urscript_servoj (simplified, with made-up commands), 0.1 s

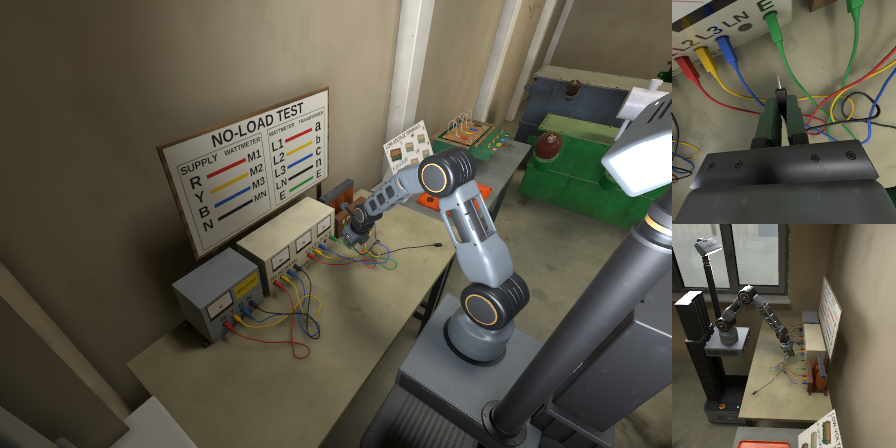R joints 14 33 110 5 15 -9, 549 -120 94, 37 -7 -93, -17 -98 1, 11. Torso joints 509. Base. Camera 67 616 872, 47 -63 -62, -79 -61 2
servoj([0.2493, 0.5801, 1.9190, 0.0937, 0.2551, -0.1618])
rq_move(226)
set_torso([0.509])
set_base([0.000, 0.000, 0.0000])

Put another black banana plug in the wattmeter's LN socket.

servoj([0.2090, 0.6853, 1.8072, 0.2411, 0.2724, -0.4038])
rq_move(255)
set_base([0.000, 0.000, -0.0005])
